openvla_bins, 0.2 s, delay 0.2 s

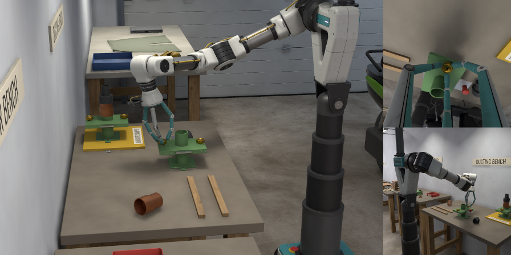R -112 44 2235, 21 91 35, 4 -37 93, 29, tips 0 -21 199, 17 10 199, -19 11 199. Camera 1707, 0 -94 -33

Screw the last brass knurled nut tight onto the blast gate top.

128 128 128 109 50 99 45 128 128 128 128 128 128 127 128 128
